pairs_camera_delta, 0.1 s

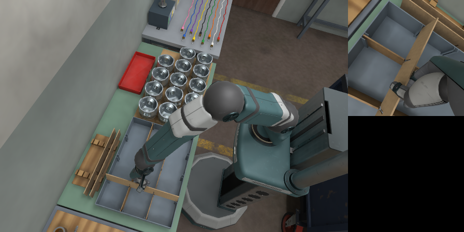R -116 293 942, 38 69 61, -80 -8 59, 0, tips 39 54 117, 21 44 118, 5 43 114. Base. Camera 1069, 12 -49 -86

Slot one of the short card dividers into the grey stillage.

position x=+3 y=-8 z=-16 rotation rx=-0.1 ry=+0.0 rz=+0.1 thumb thumb_x=-7 thumb_y=+5 thumb_z=-1 index index_x=+0 index_y=-2 index_z=-1 middle middle_x=+0 middle_y=+0 middle_z=+0 | base forward=+0 left=+0 turn_left=+0.0
